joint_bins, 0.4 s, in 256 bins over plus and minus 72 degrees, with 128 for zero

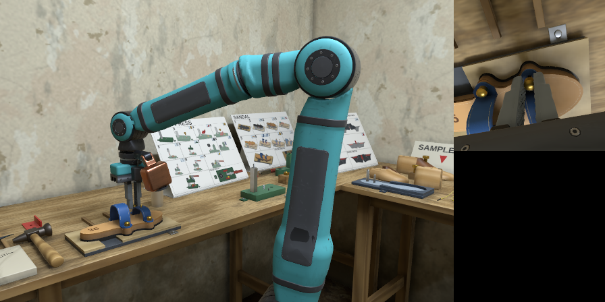R joints -2 -12 122 0 70 -157, 515 13 64, 0 0 -100, -36 -93 0, 12. Camera -189 782 386, 46 -87 -17, -89 -46 0

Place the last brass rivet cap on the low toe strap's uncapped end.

128 128 129 128 126 128 0
